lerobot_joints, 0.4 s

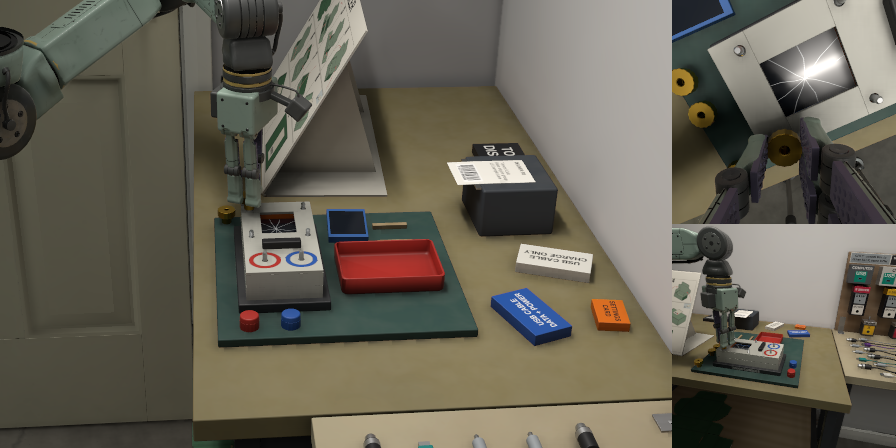R joints -21 111 72 118 63 94 -52, 507 -270 101, 0 0 -100, -76 -65 0, 22. Torso joints 542. Camera -84 -1502 767, 45 76 -47, 87 -50 2
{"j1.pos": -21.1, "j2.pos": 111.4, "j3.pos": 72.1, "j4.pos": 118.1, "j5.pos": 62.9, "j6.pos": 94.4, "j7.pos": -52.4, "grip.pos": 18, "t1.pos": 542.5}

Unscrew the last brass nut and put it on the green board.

{"j1.pos": -21.2, "j2.pos": 112.2, "j3.pos": 72.1, "j4.pos": 117.9, "j5.pos": 62.2, "j6.pos": 94.2, "j7.pos": -110.2, "grip.pos": 0, "t1.pos": 542.3}
